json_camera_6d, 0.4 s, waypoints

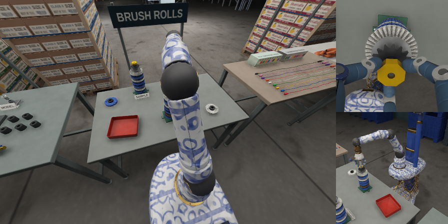R 25 -158 694, 0 64 77, 99 10 -8, 32, tips 0 -24 145, 18 14 145, -24 9 146. Base. Head -17 50. Camera 722, 0 -64 -77
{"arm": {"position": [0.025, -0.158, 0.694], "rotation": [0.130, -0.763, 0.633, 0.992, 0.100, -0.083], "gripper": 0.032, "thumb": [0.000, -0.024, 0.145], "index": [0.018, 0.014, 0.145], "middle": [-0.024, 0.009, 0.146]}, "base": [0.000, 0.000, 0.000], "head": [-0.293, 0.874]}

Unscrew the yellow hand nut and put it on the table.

{"arm": {"position": [0.024, -0.158, 0.691], "rotation": [-0.695, -0.553, 0.459, 0.719, -0.534, 0.445], "gripper": 0.016, "thumb": [0.000, 0.004, 0.129], "index": [-0.013, -0.009, 0.121], "middle": [0.014, -0.006, 0.120]}, "base": [0.000, 0.000, 0.000], "head": [-0.291, 0.873]}
